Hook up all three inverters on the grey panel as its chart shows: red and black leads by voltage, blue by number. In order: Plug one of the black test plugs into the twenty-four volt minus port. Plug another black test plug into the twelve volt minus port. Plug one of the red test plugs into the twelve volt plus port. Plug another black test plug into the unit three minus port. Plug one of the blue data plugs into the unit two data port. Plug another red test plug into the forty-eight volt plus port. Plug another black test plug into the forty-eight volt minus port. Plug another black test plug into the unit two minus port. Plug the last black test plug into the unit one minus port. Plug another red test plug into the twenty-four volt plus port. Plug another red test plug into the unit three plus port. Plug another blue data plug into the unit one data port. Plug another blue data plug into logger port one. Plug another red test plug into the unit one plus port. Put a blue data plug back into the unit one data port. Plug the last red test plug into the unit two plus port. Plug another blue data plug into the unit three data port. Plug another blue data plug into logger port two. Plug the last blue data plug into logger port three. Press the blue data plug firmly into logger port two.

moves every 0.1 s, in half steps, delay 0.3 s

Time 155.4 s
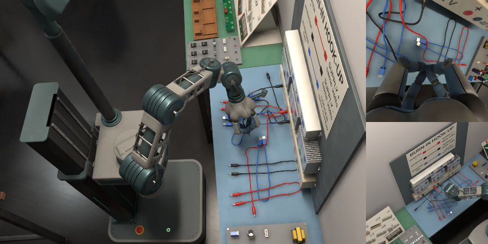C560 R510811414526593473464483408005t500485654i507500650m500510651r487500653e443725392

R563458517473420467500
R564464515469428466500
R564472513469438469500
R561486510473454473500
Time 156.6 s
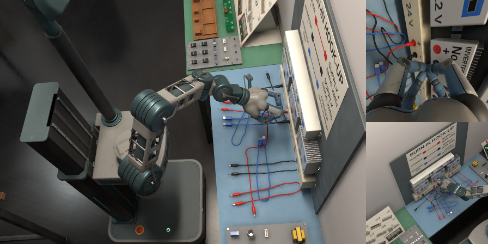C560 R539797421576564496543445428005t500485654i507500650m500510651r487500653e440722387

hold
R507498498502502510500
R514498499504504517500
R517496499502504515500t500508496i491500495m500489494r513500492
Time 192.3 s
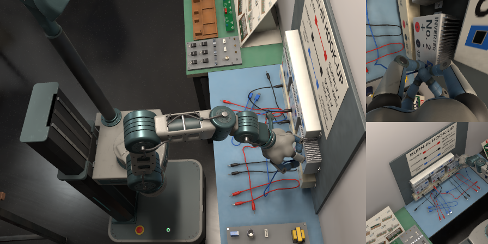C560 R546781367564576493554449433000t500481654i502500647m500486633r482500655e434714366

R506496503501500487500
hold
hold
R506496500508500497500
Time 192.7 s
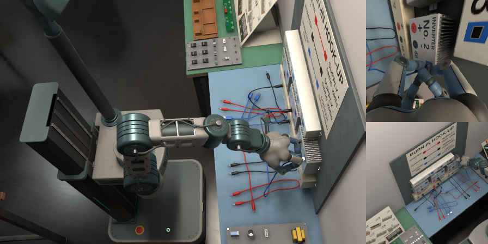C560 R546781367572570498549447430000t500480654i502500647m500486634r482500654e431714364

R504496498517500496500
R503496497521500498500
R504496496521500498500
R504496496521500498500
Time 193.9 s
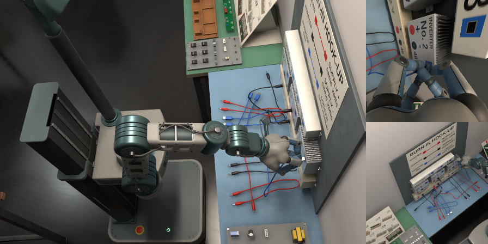C560 R546780367573569499548448430000t500480655i501500647m500485633r483500654e430714363

R505498507480500498500t499524485r537499471
R506498503500500500500t499524485r538499470
R507498498520500499500t499524485r538499470
R507496495528500499500t499524485r538499470
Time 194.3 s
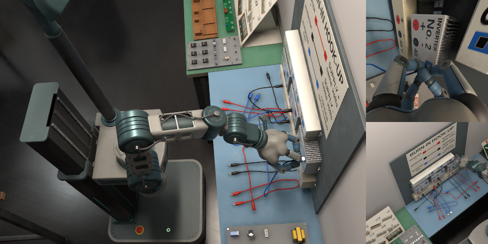C560 R546780368573567487548436440000t500480654i501500647m500485633r482500655e431714366

R507496495527500497500t499524486r537499471
Rt499524486r537499471
R504496501501500499500t499524485r537499471
Rt499525485r536499471
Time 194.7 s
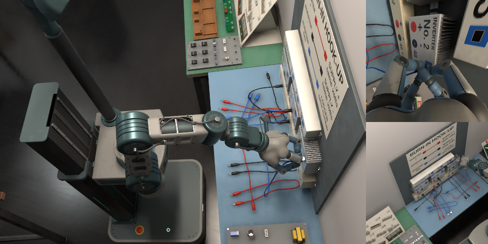C560 R546780367573569496548445432000t500480654i501500647m500485633r482500655e431714365

Rt499525485r536499471
R504498501500498497500t499524485r536498471
Rt499524485r536498472
Rt499524485r536498472
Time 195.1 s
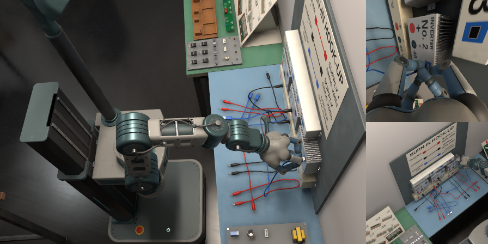C560 R546780367572569497548447430000t500480654i501500647m500485633r483500655e431714364

Rt499525485r536498472
Rt499525485r536498472
R506498503499500489500t499525485r536498472
R504500501497500473500t499524485r536498472
R504500501497500459500t499524485r536498472
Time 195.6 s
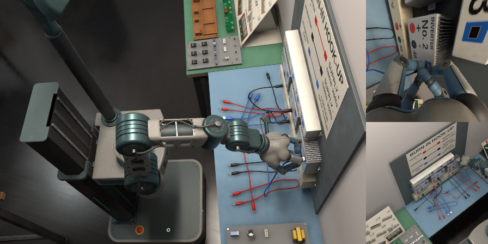C560 R546780367573569498548447431000t500480654i501500647m500485633r483500654e430714364

R507502501499498453500t499525485r536498472
R509500502501498452500
R511504502501498455500t500525485m500506507r531500476
R516506504500498465500
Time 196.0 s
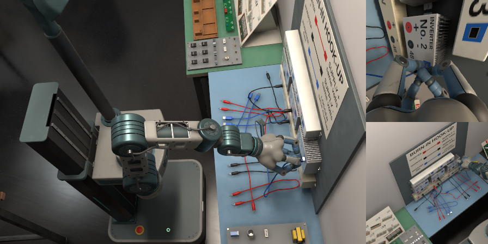C560 R546780367587550497534436431000t500479654i501500647m500485633r487500652e427713363

R520506505
R526504504501498493500
R530504506
hold
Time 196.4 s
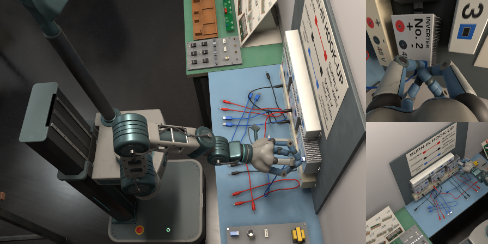C560 R546779367596529497519429432000t500480654i501500647m500485633r487500652e430714364

hold
R529506504
hold
hold
R516506506
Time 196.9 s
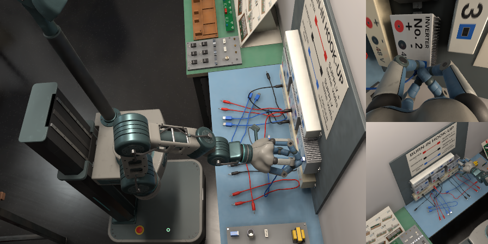C560 R546779367596529497520430432000t500480654i501500647m500485633r487500652e430714364

R507508507
R512508508
R519510509
R526510510
R529510510
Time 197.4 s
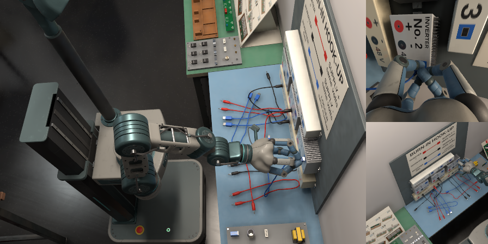C560 R546779367596528497519429432000t500480654i501500647m500485633r486500653e430714364

R530510509
hold
hold
R516510509
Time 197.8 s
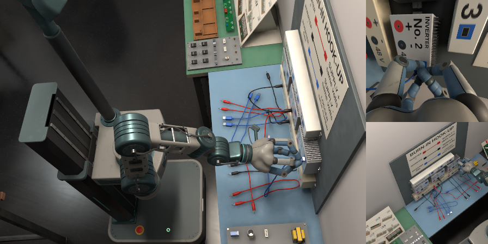C560 R546779367596529497519429432000t500480654i501500647m500485633r486500653e430714364

R506512511
R510512512e510506501
R519514512e520510502
R525514514
R529514513
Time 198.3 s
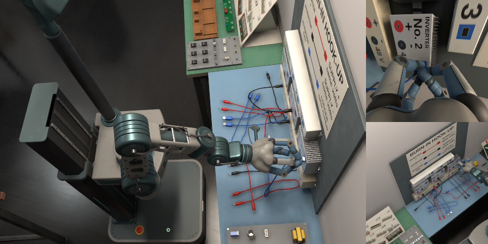C560 R546779367596528497518429432000t500480654i501500647m500485633r486500653e430714364

R529514513
R529514513
hold
hold
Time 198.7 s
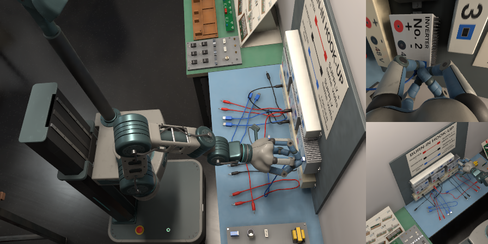C560 R546779367596528497518429432000t500480654i501500647m500485633r486500653e430715364

R516516515
R508516515
R512518516
R519518518
R525518517
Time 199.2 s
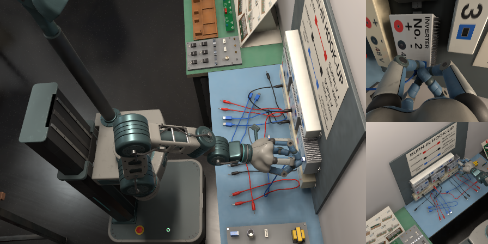C560 R546779367596528496518429432000t500480654i501500647m500485633r486500653e430715364

R529518518
hold
hold
R519518518t500524486
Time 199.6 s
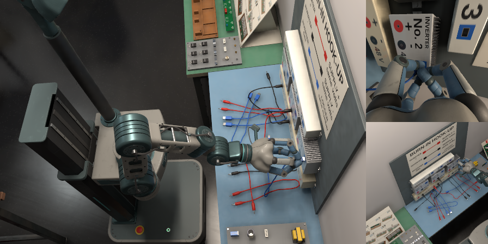C560 R546779367596528496518429432000t500480654i501500647m500485633r486500653e430715364

R509520517t500517492i493500494m500515513r522500485
R504518517t500502499i513500505m500532521r501500498
R496520516t500492503i526500510m500537523r486500504
R478528512505494494500t500490504i525500509m500539522r483500505
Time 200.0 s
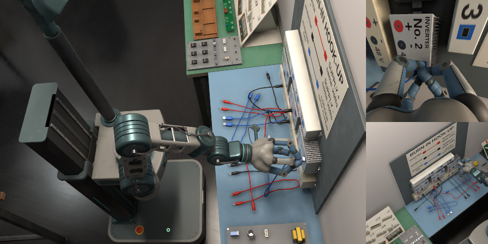C560 R546779367596527496518429432000t500480654i501500647m500485633r486500653e430715364

R458536508507492490500i512500504r484500506
R448542504508492491500t500497502r482500506e497512492
R462516495506494487500t500501500r493500502e492514488
R474508493r501500500
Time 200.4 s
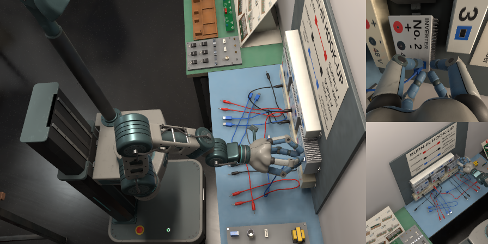C560 R544781368597524499516429431028t500472657i525500656m500520655r481500654e430715364

R491504498r504500499
Rt500501500
hold
hold
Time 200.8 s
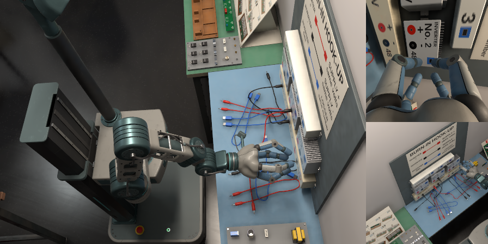C560 R537785367598518503515430430036t500472658i527500657m500527657r470500658e428716362

hold
R500500503
hold
hold
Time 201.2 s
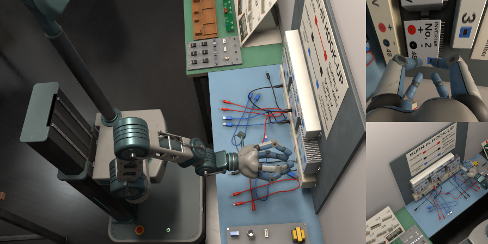C560 R537785367598518503515430430036t500472658i527500657m500527657r472500658e428716362

hold
R483506501499500499500t500502499i498500499m500497499r504500499
R465514500500500500500t500507497i491500496m500491496r510500496e479504502
R449528502500500506500t500504498i494500498m500494498r506500498e468508503
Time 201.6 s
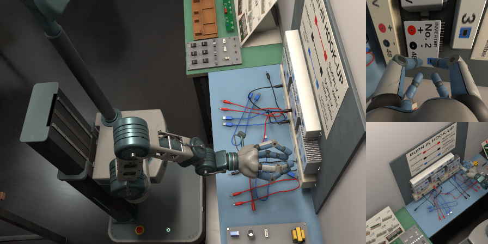C560 R536785367598518503515430430036t500472658i527500657m500527657r472500658e428716362

R449540505502502513500t500510496i485500493m500484493r516500493e465506506
R470556518503504527500t500499500i500500501m500500501r501500500e478504512
R493566526503506538500t500507498i490500496m500489496r511500495e496506516
R507572531505508545500t500497502i504500503m500504503r496500503
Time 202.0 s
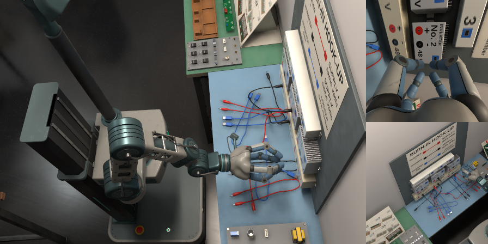C560 R528790368598522502517431429021t500479655i519500654m500519654r481500655e423717363

R510576531505510548500t500504499i494500498m500493497r507500498
R510576531504510547500t500496502i505500503m500505503r495500503
R510576531502512545500t500503499i496500499m500496499r504500499
R510574531502512545500t500496502i505500503m500505503r495500503
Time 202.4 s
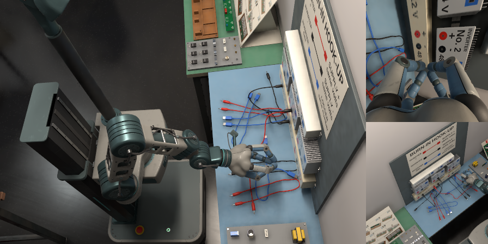C560 R527806374587549498532441426015t500481655i516500653m500515654r485500654e425719367

R510576531502512545500t500502499i498500499m500498499r502500499
R511572526502512540500t500496503i507500504m500508504r492500504
R514566521499510531500i506500503m500507503r493500503
R519556512499506518500t500497502
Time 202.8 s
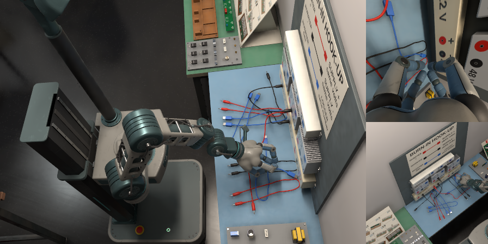C560 R529820379569572493542453422015t500480655i516500654m500515654r485500654e434721370

R520548505
R517534499
R513522501t500505500i495500500m500495500r505500500
R507510501i495500500m500495500r505500500
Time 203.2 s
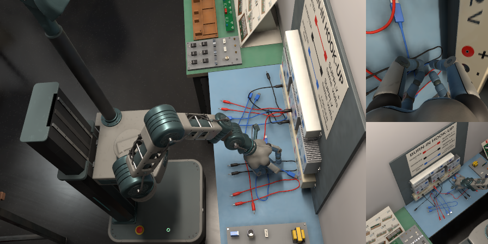C560 R532835383554584490545461420025t500478658i522500657m500521657r479500657e450728376

R504506501t500505500i495500500m500495500r499500500
Rt500505500i495500500m500495500
Rt500505500i495500500m500495500
Rt500505500i495500500m500495500
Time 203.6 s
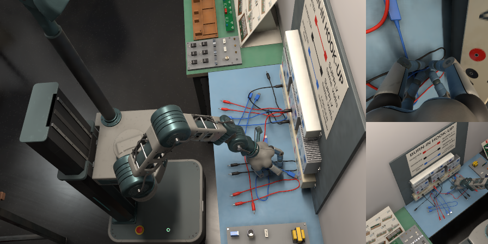C560 R533837382554584489545461420016t500482657i517500657m500517657r482500657e453729377

Rt500505500i495500500m500495500
Rt500505500i495500500m500495500r497500502
Rt500506500i494500500m500495500
Rt500506499i493500499m500494499
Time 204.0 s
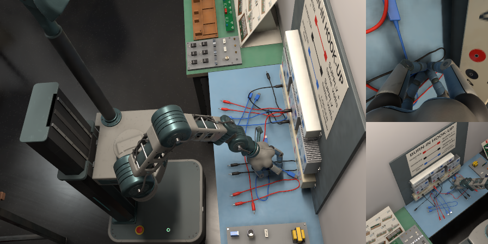C560 R534837382554584490545461420005t500488658i513500658m500512658r480500656e453729377

Rt500507499i492500499m500493499r497500501
Rt500508498i490500498m500492498
Rt500508498m500491498
Rt500516491i476500486m500478487r515500494
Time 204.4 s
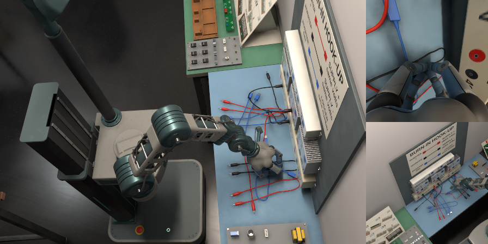C560 R534837382554584490545461420001t500490659i512500660m500510659r480500656e453729377

Rt500528481i459500469m500462471r532500481
Rt500537471i449500452m500451454r543500468
Rt500535473r537500471
Ri450500453m500453456
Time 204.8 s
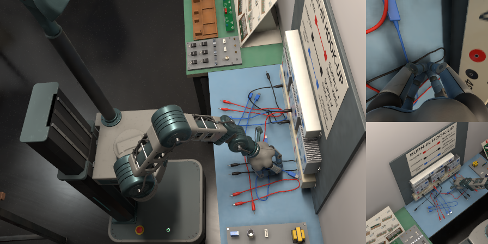C560 R534838382554584490545461420000t500492660i511500661m500509660r483500655e453729377

hold
hold
hold
hold
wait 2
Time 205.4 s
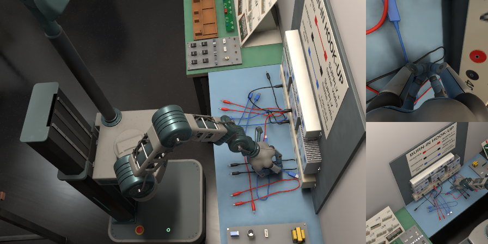C560 R534838383554583490545461420000t500493659i510500661m500507659r489500653e453730377

R499500501
R493498502
R485494502500498500500
R472488501500492500500e471490490
R463484502499484501500e457486482
R459480500500474503500e453478471
R462478500502468504500
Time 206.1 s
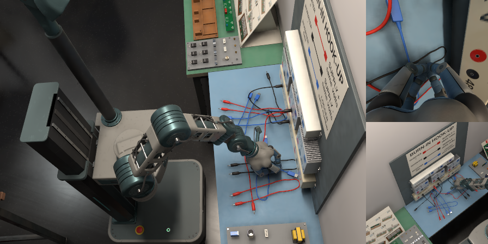C560 R532837383555583491546461420000t500493659i510500661m500507659r489500653e450728376

R476486500500478503500
Rr533500473
hold
hold
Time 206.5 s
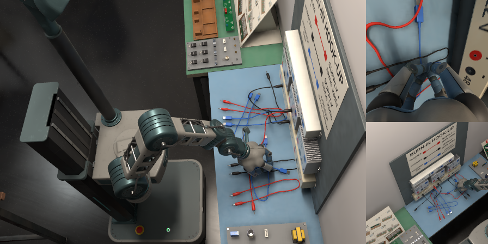C560 R524833383554584500560462430000t500493659i510500661m500507659r489500653e442724371

hold
R496492499499486504500
R490484496499472507500
R481474494499452510500
